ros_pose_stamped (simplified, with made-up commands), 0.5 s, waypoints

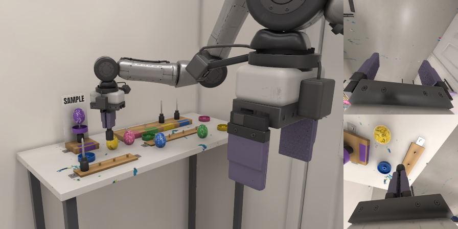R 428 -443 122, 0 0 -100, -74 67 0, 5. L 422 254 262, 1 -1 -100, -96 -29 -1, 94. Base. Camera 665 493 396, -43 -87 -25, -90 44 0
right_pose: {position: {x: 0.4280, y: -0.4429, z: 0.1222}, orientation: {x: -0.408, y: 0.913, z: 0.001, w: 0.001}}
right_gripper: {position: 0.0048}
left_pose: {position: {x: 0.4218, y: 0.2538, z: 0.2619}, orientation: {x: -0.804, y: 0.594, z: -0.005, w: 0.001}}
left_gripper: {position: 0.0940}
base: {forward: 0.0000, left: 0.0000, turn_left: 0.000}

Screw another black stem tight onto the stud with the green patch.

right_pose: {position: {x: 0.2991, y: -0.5838, z: 0.1278}, orientation: {x: -0.479, y: 0.878, z: 0.002, w: -0.003}}
right_gripper: {position: 0.0000}
left_pose: {position: {x: 0.4217, y: 0.2536, z: 0.2618}, orientation: {x: -0.804, y: 0.594, z: -0.005, w: 0.001}}
base: {forward: -0.0001, left: 0.0001, turn_left: 0.000}
